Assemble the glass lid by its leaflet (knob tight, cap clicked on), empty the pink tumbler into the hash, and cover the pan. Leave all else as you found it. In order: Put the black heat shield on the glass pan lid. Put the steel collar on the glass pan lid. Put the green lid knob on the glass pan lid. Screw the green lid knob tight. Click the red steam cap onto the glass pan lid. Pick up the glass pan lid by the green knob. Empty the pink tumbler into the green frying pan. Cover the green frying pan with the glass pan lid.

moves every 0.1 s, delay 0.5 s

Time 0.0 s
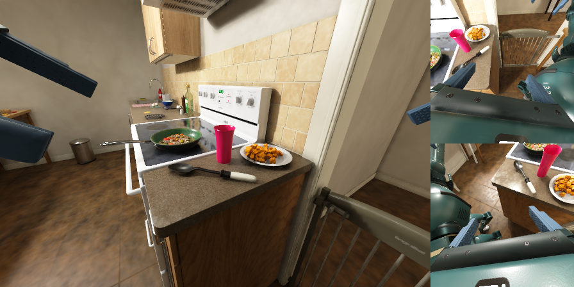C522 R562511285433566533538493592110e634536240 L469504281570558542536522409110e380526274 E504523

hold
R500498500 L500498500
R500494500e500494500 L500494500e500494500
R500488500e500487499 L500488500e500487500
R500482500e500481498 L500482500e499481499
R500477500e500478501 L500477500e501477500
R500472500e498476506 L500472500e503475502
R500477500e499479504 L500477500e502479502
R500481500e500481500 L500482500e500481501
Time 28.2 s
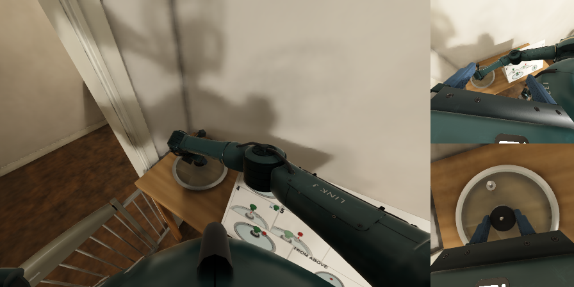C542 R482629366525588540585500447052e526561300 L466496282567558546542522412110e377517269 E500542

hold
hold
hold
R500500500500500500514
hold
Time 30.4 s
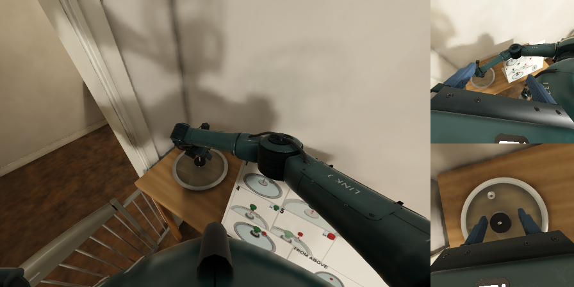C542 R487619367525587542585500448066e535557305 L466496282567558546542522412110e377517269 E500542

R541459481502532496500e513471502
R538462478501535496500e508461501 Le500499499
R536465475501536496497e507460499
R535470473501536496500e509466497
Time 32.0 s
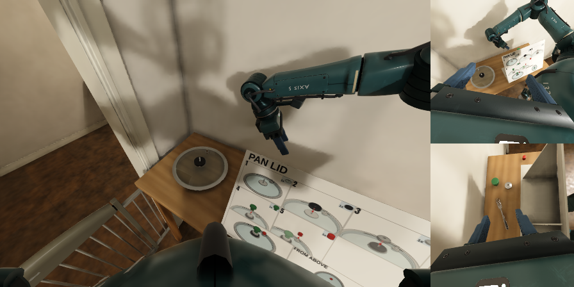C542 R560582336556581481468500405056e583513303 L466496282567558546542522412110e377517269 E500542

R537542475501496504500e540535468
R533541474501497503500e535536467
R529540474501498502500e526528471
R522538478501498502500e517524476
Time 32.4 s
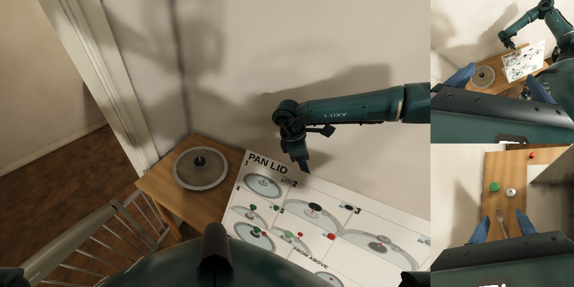C542 R580600330551585484470500405056e601520295 L466496282567558546542522412110e377517269 E500542

R515534483e511521483
R510528489e505512492
R505520494
R502512497
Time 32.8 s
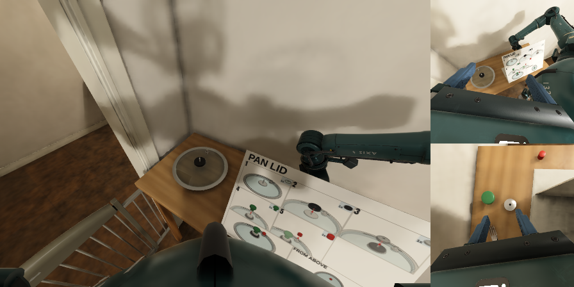C542 R595618319547587488475500403056e618535282 L466496282567558546542522412110e377518269 E500542

R501506499500500501500
hold
hold
hold
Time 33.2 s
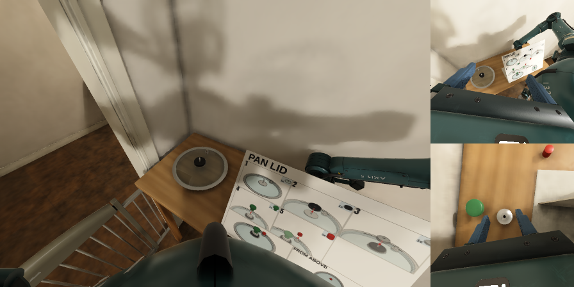C542 R601631313546588489476500403056e623543275 L466496282567558546542522412110e377517269 E500542

hold
R500502499
R500504499
R500506500
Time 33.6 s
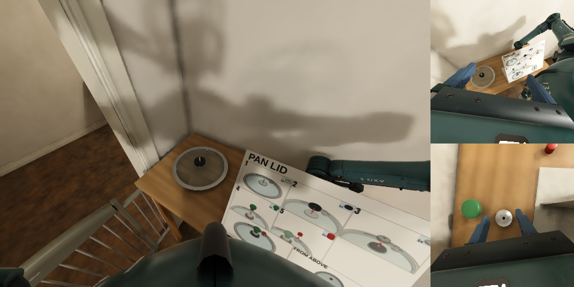C542 R602634313545589489476500403056e623544275 L466496282567558546542522412110e377517269 E500542

R500506501500500499500
R500506500
R500505500
R500505500
R500506500
R500506500
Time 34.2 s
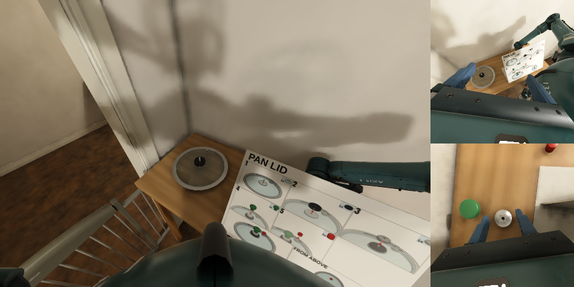C542 R602635313545589489476500403056e622544276 L466496282567558546542522412110e377517269 E500542

R500505500
R500500500
hold
hold
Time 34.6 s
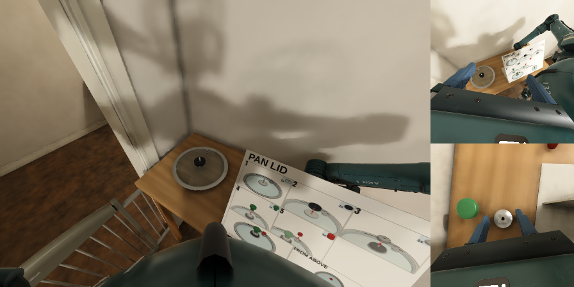C542 R602637313546588489476500403056e622545277 L466496282567558546542522412110e377517269 E500542

hold
hold
hold
R500500500500500500495
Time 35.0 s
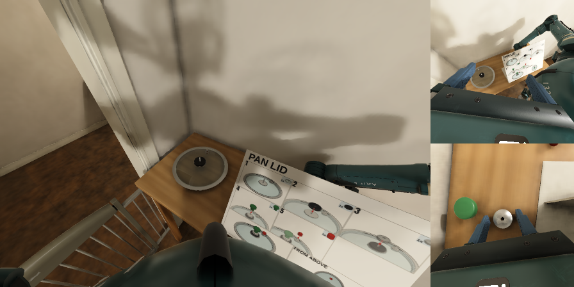C542 R602639313546588489476500403056e621546277 L466496282567558546542522412110e377517269 E500542

hold
R500501500500500500495
hold
R500501500500500500495
hold
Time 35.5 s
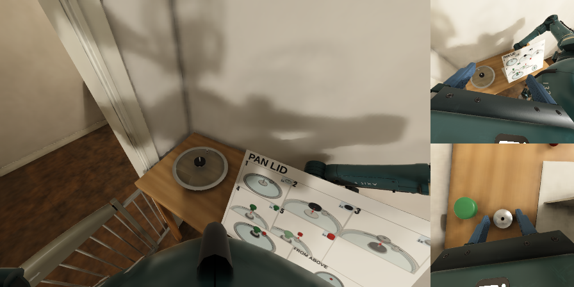C542 R602639313546588489476500403055e621546277 L466496282567558546542522412110e377517269 E500542

R500501499500500500495
hold
R500501499499500500495
hold
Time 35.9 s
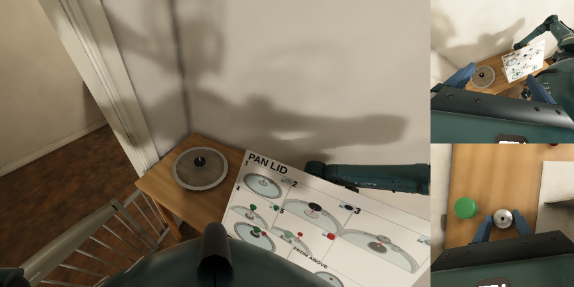C542 R602639313546588489476500403042e621546277 L466496282567558546542522412110e377517269 E500542

R500501499500500500495
hold
hold
hold
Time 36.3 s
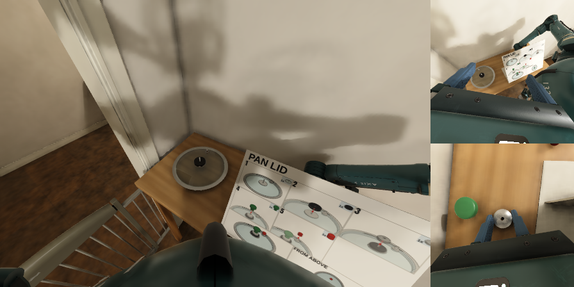C542 R602639313546588489476500403039e621546277 L466496282567558546542522412110e377517269 E500542

R500496501
R499490502499500501500
R497480508500500502500
R495471514
R490464522500499503500
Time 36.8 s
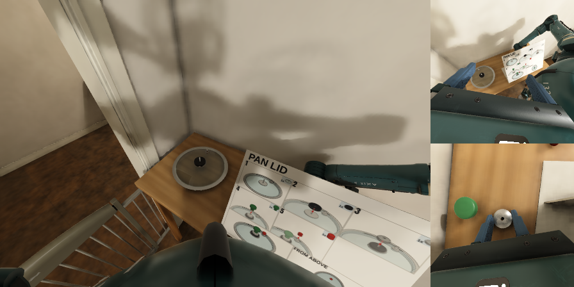C542 R602639313546588489476501403039e621546277 L466496282567558546542522412110e377517269 E500542

R484461530501497504500
R477464537501495504500
R470469540501492504500e482487525
R463476540501489504500e477490528
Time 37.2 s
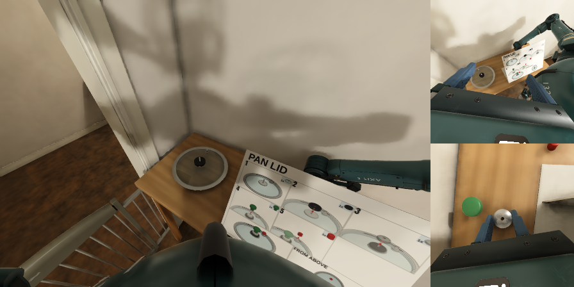C542 R601631316545589489476500403039e622543276 L466496282567558546542522412110e377517269 E500542

R457482538501486504500e473493529
R451489534500484503500e468495530
R448495530500482502500
R446500525500480501500
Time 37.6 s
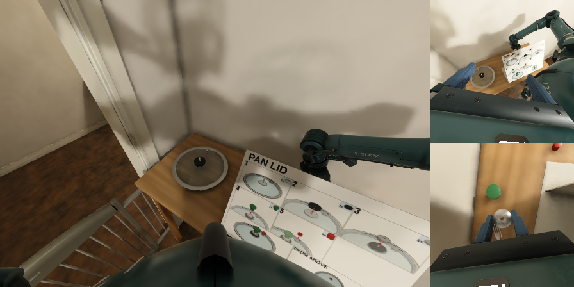C542 R591616330540591493484499401039e617538283 L466496282567558546542522412110e377517269 E500542

R445503522501479501500
R444507519501479500500
R443508518501478500500
R443508517501478499500
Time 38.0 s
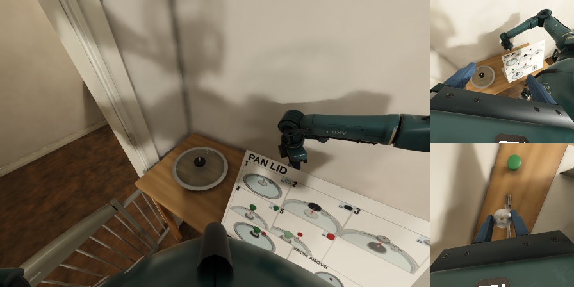C542 R574611343537593500503499400039e608536292 L466496282567558546542522412110e377517269 E500542

R444507516501478499500
R444505515502478499500
R444501514502478499500e459501508
R443497513502478499500e455499507
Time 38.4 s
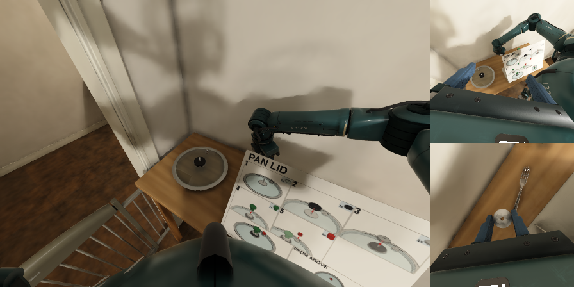C542 R550612352535593511533499406039e592538303 L466496282567558546542522412110e377517269 E500542

R442495512503478498500
R442495511504478498500
R444498509503479499500
R450501508503481499500
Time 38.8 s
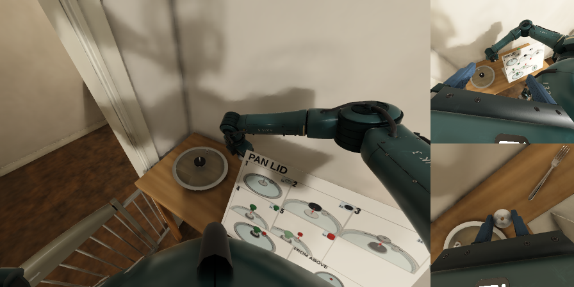C542 R526615359531592524561500421039e574541309 L466496282567558546542522412110e377517269 E500542

R457505506503484499500
R467510505503488499500
R477513504502491500500
R486513502501494500500
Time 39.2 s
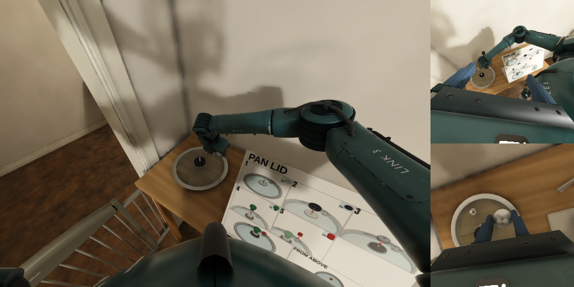C542 R499613364523590537585500448039e551542310 L466496282567558546542522412110e377517269 E500542

R492510501501497500500
R496507500
R499504501500499500500
hold
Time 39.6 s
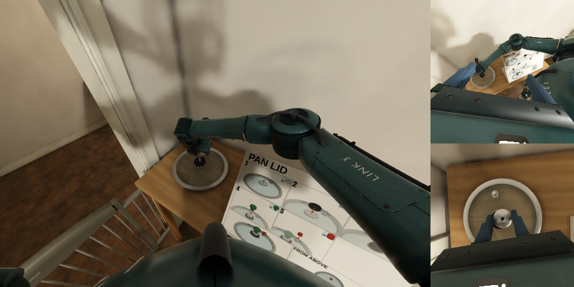C542 R484617366516588544594500465039e539546308 L466496282567558546542522412110e377517269 E500542

R500500500
hold
hold
R500501499
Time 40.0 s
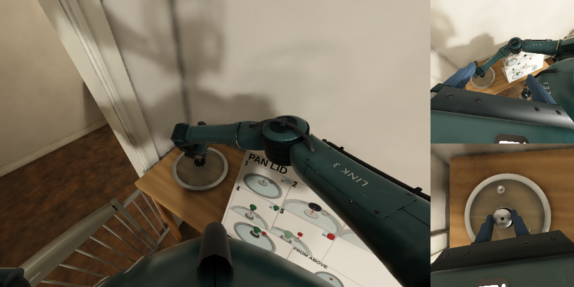C542 R482620366515588545595500468039e536548307 L466496282567558546542522412110e377517269 E500542

R500503499
R500505499
R500505500
R500505500
R500505500
R500505500
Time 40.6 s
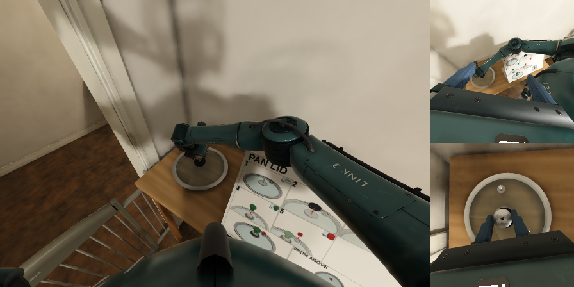C542 R482620366515588545595500468039e536548307 L466496282567558546542522412110e377517269 E500542

R500505500
R500506500
R500506500
R500505500
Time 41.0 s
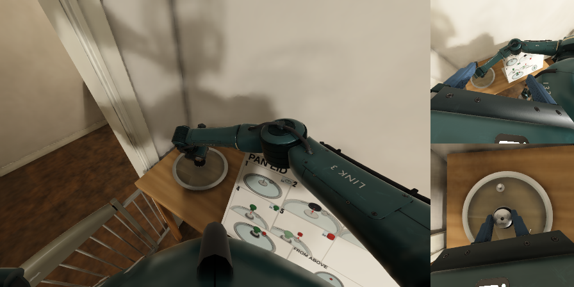C542 R482623366515588545595500468039e536549307 L466496282567558546542522412110e377517269 E500542

R500505499
R500505499
R500505500
R499504500
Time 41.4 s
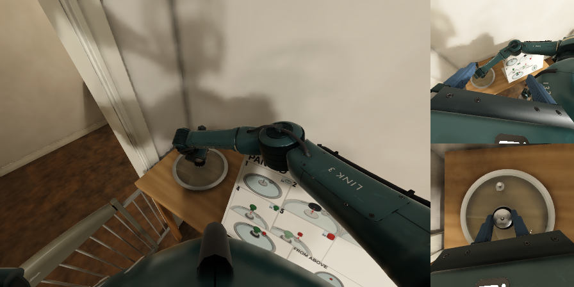C542 R482625366515588545595500468039e535551306 L466496282567558546542522412110e377517269 E500542

hold
R500501499
hold
hold
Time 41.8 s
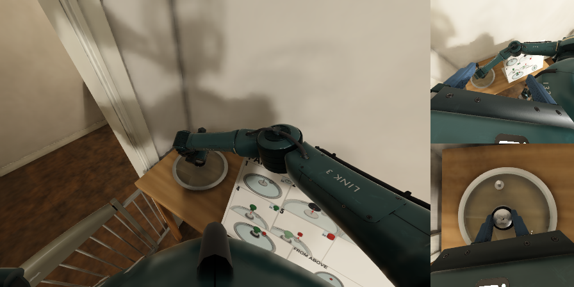C542 R482628366515588545595500468039e534553306 L466496282567558546542522412110e377517269 E500542

R500501499500501500516
hold
R500501500
hold
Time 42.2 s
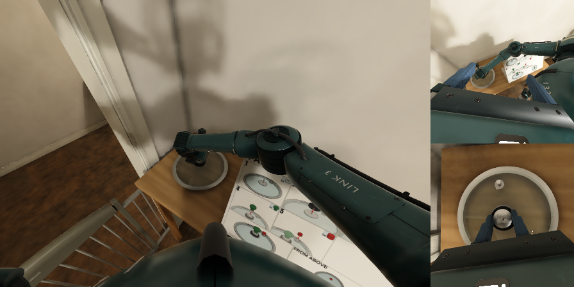C542 R482628366515588545595500468039e534553306 L466496282567558546542522412110e377517269 E500542

R502498501
R503493500
R506485500500501500500
R513477499499502500500
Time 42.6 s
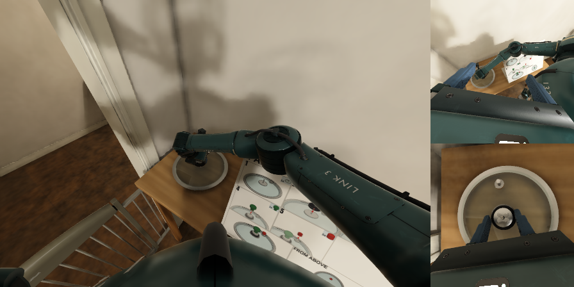C542 R481628366515588545595500468054e534553306 L466496282567558546542522412110e377517269 E500542

R522470499499504501500
R533467497498507501500
R542469496498509501506
R549473495498509501500
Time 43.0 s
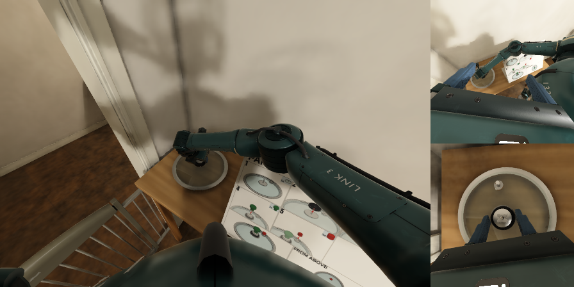C542 R482626365515588545595500467055e535552306 L466496282567558546542522412110e377517269 E500542

R554480494497510501500
R557486494497510501500e548483497
R558491493498510500500
R558495491498510500500
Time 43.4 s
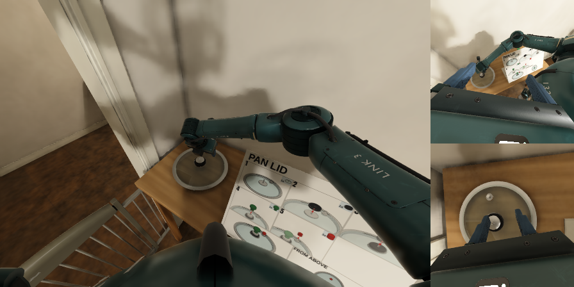C542 R493614365518589542592501460055e546544310 L466496282567558546542522412110e377517269 E500542

R557498488498509501500
R557500486498509501500
R557500484498509500500
R556499481499510500500
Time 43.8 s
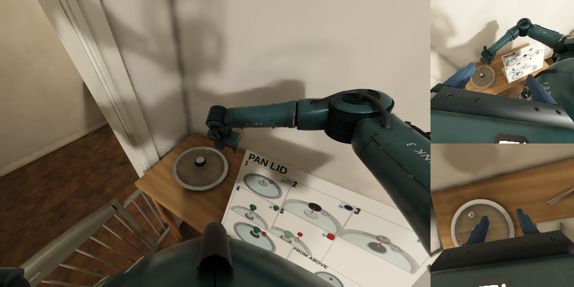C542 R516606362521590537586501448061e567536310 L466496282567558546542522412110e377518269 E500542

R555497477499510500500e541493475
R555497475499510500500
R555498475500510500500
R557502474500510499500
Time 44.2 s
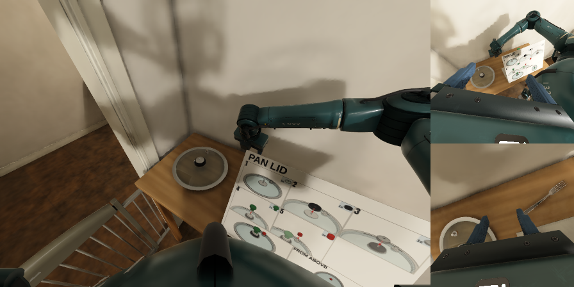C542 R540605357525592532578501437061e587533305 L466496282567558546542522412110e377518269 E500542

R558506473500510498500
R558511473501510498500e532504460
R557517474501510498500
R554523476501509497500
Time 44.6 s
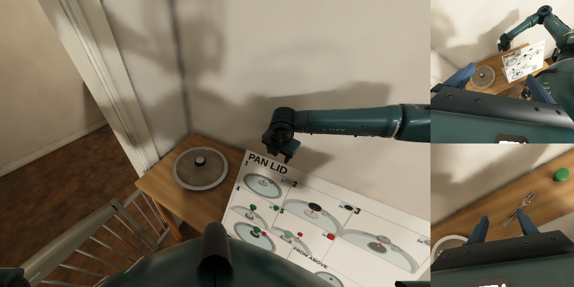C542 R567604346529592527567501425061e610531290 L466496282567558546542522412110e377518269 E500542

R548528479501507497500
R540530483501506497500
R531529487501505498500
R521528491501503498500
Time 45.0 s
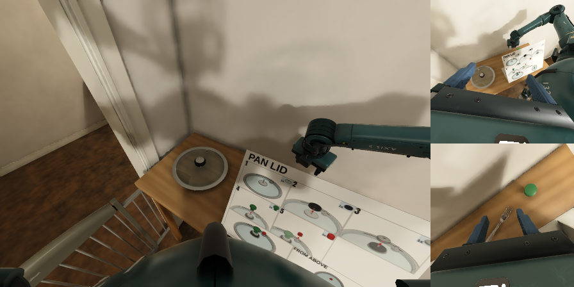C542 R592608335535591524555501416061e624533273 L466496282567558546542522412110e377517269 E500542

R513523494501502499500
R507517497
R503510499500501500500e498500505
R501505499
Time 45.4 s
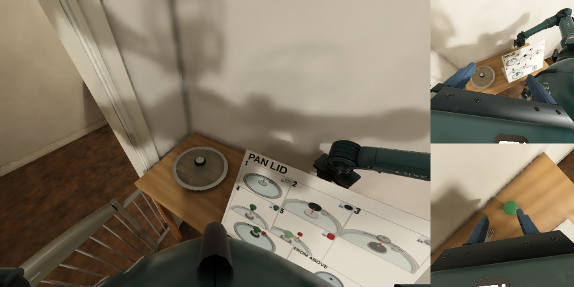C542 R609620328540589521547500412061e629538263 L466496282567558546542522412110e377517269 E500542

hold
hold
hold
R499504501
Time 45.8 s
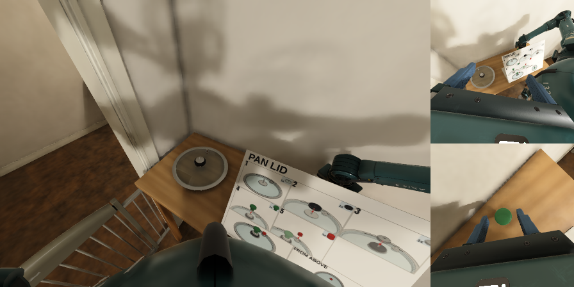C542 R613628326541589521545500411061e629540263 L466496282567558546542522412110e377517269 E500542

R499508502500499500500
R500512502
R501514501e498509503
R500513500500500499500e498510503
R500510499
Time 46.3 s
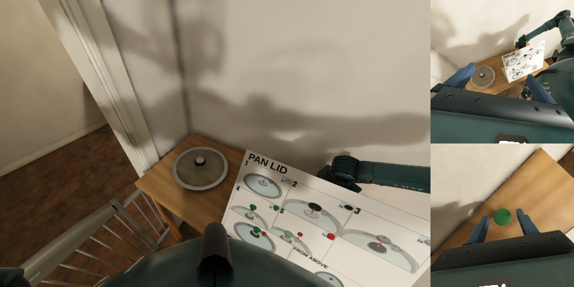C542 R613629326541589521545500411061e629540264 L466496282567558546542522412110e377517269 E500542

hold
R500501500
hold
R500500500500500500460
